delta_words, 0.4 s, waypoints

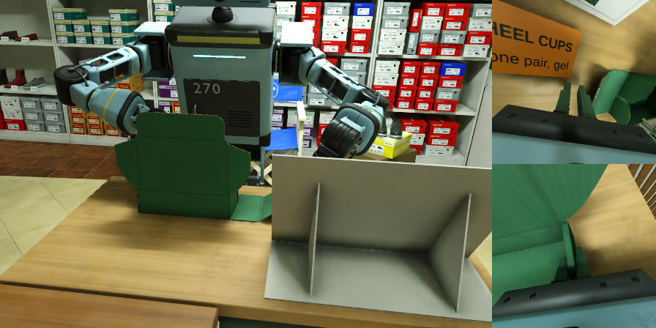R -254 466 924, -9 75 -65, -99 -1 12, 9. L 138 468 874, -40 91 4, -91 -41 12, 14. Base. Camera 494, 1 37 93, 100 -2 0

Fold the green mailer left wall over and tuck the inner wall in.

R down 4 near 1 tipnear 1 close 1 L left 43 up 10 away 1 tipaway 0 open 19 B501500500
